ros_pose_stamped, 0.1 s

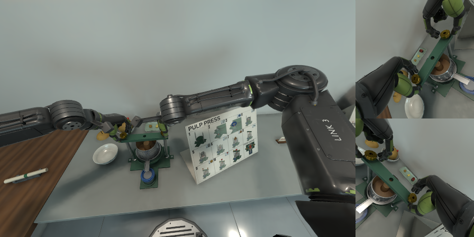R 454 27 225, 0 0 -100, 97 25 0, 36, tips 14 21 124, 23 72 125, 6 73 125, -10 40 66, -21 39 60. L 452 202 221, 0 0 -100, -89 45 0, 36, tips 15 -21 124, 24 -72 125, 7 -73 125, -10 -40 66, -22 -39 59. Base. Camera 106 -5 625, 73 -6 -68, -8 -100 0
right_pose: {position: {x: 0.4542, y: 0.0267, z: 0.2254}, orientation: {x: 0.612, y: 0.791, z: -0.001, w: 0.002}}
right_gripper: {position: 0.0358}
right_thumb: {thumb_x: 0.0145, thumb_y: 0.0215, thumb_z: 0.1241}
right_index: {index_x: 0.0232, index_y: 0.0719, index_z: 0.1251}
right_middle: {middle_x: 0.0065, middle_y: 0.0727, middle_z: 0.1254}
right_ring: {ring_x: -0.0101, ring_y: 0.0401, ring_z: 0.0662}
right_little: {little_x: -0.0215, little_y: 0.0391, little_z: 0.0597}
left_pose: {position: {x: 0.4516, y: 0.2025, z: 0.2209}, orientation: {x: 0.524, y: -0.852, z: 0.000, w: 0.001}}
left_gripper: {position: 0.0361}
left_thumb: {thumb_x: 0.0153, thumb_y: -0.0213, thumb_z: 0.1241}
left_index: {index_x: 0.0239, index_y: -0.0723, index_z: 0.1252}
left_middle: {middle_x: 0.0065, middle_y: -0.0726, middle_z: 0.1251}
left_ring: {ring_x: -0.0101, ring_y: -0.0404, ring_z: 0.0662}
left_little: {little_x: -0.0217, little_y: -0.0392, little_z: 0.0594}
base: {forward: 0.0000, left: 0.0000, turn_left: 0.000}

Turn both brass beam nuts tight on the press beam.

right_pose: {position: {x: 0.4545, y: 0.0265, z: 0.2249}, orientation: {x: 0.457, y: 0.890, z: 0.001, w: 0.001}}
right_thumb: {thumb_x: 0.0144, thumb_y: 0.0211, thumb_z: 0.1241}
right_index: {index_x: 0.0234, index_y: 0.0727, index_z: 0.1251}
right_middle: {middle_x: 0.0064, middle_y: 0.0734, middle_z: 0.1248}
right_ring: {ring_x: -0.0101, ring_y: 0.0401, ring_z: 0.0663}
right_little: {little_x: -0.0213, little_y: 0.0391, little_z: 0.0598}
left_pose: {position: {x: 0.4526, y: 0.2021, z: 0.2217}, orientation: {x: 0.669, y: -0.743, z: 0.000, w: 0.002}}
left_gripper: {position: 0.0362}
left_thumb: {thumb_x: 0.0152, thumb_y: -0.0214, thumb_z: 0.1241}
left_index: {index_x: 0.0239, index_y: -0.0730, index_z: 0.1252}
left_middle: {middle_x: 0.0066, middle_y: -0.0727, middle_z: 0.1250}
left_ring: {ring_x: -0.0102, ring_y: -0.0406, ring_z: 0.0659}
left_little: {little_x: -0.0212, little_y: -0.0391, little_z: 0.0594}
base: {forward: 0.0000, left: 0.0001, turn_left: 0.000}
